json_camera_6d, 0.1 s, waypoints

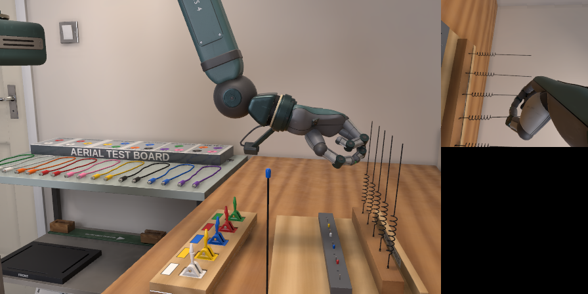R 230 26 716, 54 72 -44, 83 -38 41, 0, tips 18 38 106, 19 52 108, 6 43 72. Base. Camera 342, -1 -98 -19
{"arm": {"position": [0.230, 0.026, 0.716], "rotation": [-0.128, 0.584, 0.801, 0.830, -0.379, 0.409], "gripper": 0.000, "thumb": [0.018, 0.038, 0.106], "index": [0.019, 0.052, 0.108], "middle": [0.006, 0.043, 0.072]}, "base": [0.000, 0.000, 0.000]}

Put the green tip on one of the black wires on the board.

{"arm": {"position": [0.232, 0.003, 0.676], "rotation": [-0.041, 0.748, 0.662, 0.794, -0.378, 0.476], "gripper": 0.000, "thumb": [0.018, 0.038, 0.106], "index": [0.019, 0.051, 0.108], "middle": [0.006, 0.043, 0.071]}, "base": [0.001, 0.000, 0.000]}
